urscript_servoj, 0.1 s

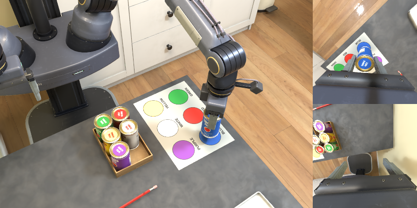R joints -30 20 -11 90 -15 77 23, 443 -134 240, 0 0 -100, 0 -100 0, 110. L joints 6 47 -9 57 -14 73 42, 602 349 106, 0 0 -100, 77 -64 0, 52. Torso joints 442. Camera 1048 -17 874, -57 24 -79, 41 91 -1
servoj([-0.5213, 0.3518, -0.1949, 1.5698, -0.2701, 1.3517, 0.4101]) # right
rq_move(0) # right
servoj([0.1076, 0.8160, -0.1540, 0.9898, -0.2380, 1.2762, 0.7311]) # left
rq_move(133) # left
set_torso([0.442])

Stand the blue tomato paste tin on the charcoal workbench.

servoj([0.1253, 0.8333, -0.1564, 0.9984, -0.2376, 1.2421, 0.7200]) # left
rq_move(162) # left
